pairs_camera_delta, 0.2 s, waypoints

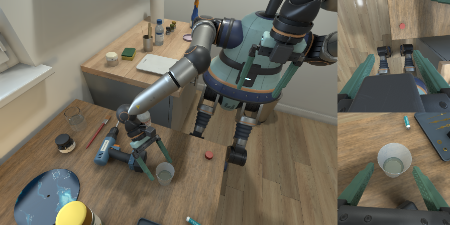R -30 200 617, 48 85 21, -69 51 -51, 80. L 240 -65 463, -4 69 73, -94 -28 21, 80. Camera 650, 4 -69 -73

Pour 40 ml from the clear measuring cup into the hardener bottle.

R: position x=+15 y=+30 z=+9 rotation rx=-0.1 ry=+0.0 rz=+0.2 | L: position x=+0 y=+0 z=+0
